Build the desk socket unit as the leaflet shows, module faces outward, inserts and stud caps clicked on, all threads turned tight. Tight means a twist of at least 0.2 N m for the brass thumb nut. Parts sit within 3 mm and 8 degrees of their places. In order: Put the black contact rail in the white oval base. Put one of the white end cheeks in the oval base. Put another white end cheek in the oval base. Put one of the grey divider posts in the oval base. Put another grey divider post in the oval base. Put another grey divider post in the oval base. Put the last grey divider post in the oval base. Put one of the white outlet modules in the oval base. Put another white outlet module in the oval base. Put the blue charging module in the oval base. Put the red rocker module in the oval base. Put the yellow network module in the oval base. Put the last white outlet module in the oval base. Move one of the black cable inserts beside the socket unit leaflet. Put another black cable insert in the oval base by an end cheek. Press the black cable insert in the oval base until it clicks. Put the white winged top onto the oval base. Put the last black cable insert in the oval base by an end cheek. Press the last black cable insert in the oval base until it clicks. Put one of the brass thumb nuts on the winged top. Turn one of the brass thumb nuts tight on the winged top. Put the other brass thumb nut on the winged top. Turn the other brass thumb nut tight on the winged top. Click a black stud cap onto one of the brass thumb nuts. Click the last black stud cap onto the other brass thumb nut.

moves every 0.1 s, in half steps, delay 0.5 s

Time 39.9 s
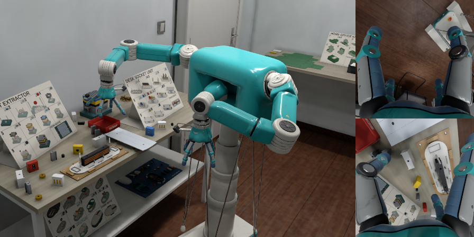C525 R418682657493600505469503405103t500442623i593500611m500558623r404500608e440623725 L525673549500600500434500575126t500573623i573500623m500427623r427500623e592639530

hold
hold
hold
hold
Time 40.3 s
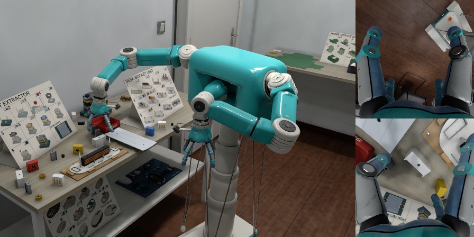C525 R409703662492600506439500420103t500442623i593500611m500558623r404500608e440632724 L525673549500600500434500575126t500573623i573500623m500427623r427500623e592639530

R502520496t500504500m500495500
R504542490498498498500t500512500m500488500
R504542492m500488500
R502526500t500508500m500488500
